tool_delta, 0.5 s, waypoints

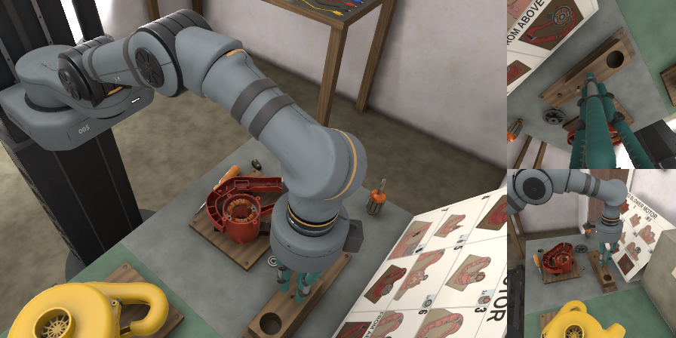R 79 594 287, 0 100 0, -58 0 -81, 20. Camera 670, 1 73 68, 100 -2 0

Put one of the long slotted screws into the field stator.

R500502518
